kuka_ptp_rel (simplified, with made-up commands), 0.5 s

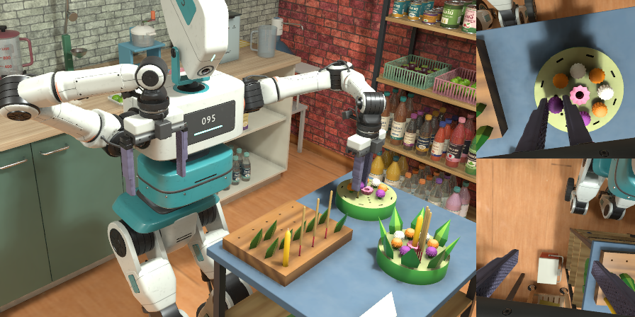R joints -12 124 49 116 -44 100 -131, 303 -277 1107, 0 0 -100, 0 100 0, 128. L joints 111 65 -103 104 -80 94 -139, 438 343 932, 0 0 -100, -5 100 0, 25. Torso joints 293. Base. Camera 1262 -897 1752, -66 60 -46, 66 75 3

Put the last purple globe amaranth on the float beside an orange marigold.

L: PTP_REL {A1 -1.08, A2 0.28, A3 -0.35, A4 0.45, A5 -0.80, A6 -1.19, A7 0.08}
L: GRIP(25.0)
